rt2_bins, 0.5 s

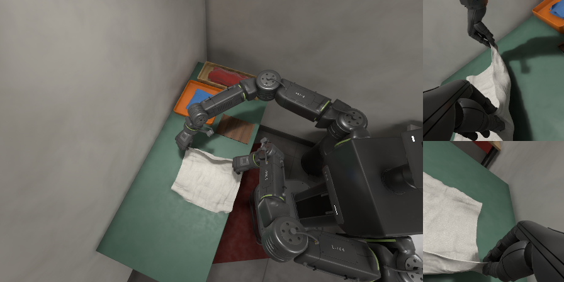R 615 -264 889, -2 -2 -100, 77 64 -3, 0, tips 11 32 105, 17 41 105, 4 41 106, -10 39 103, -23 40 92. L 391 -165 890, 0 1 -100, -100 7 0, 0, tips 14 -35 106, 19 -43 106, 5 -39 105, -10 -38 102, -24 -40 92. Base. Camera 521 89 1783, -2 -39 -92, -100 6 -1

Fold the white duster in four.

0 113 95 105 126 132 127 255 128 128 128 128 128 128 128 128 128 128 128 128 128 128 128 113 94 106 128 129 103 255 128 128 128 128 128 128 128 128 128 128 128 128 128 128 128 128 128 128
